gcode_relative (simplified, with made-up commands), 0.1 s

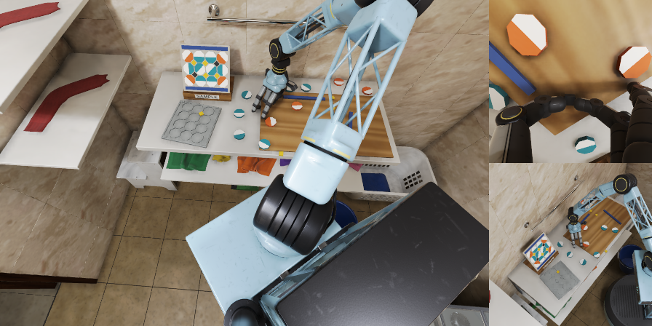R 591 -388 20, -2 5 -100, -23 97 5, 11, tips 0 -19 158, 30 106 170, 0 15 160, -30 106 170. Camera -5 167 853, 40 -26 -88, -55 -84 0

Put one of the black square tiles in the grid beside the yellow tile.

G91 G1 X-0.3 Y1.4 Z2.0 A0.0 B0.0 C0.0 S0.0
M100 (index) 0.0 2.5 -1.3
M100 (ring) 0.0 2.5 -1.3
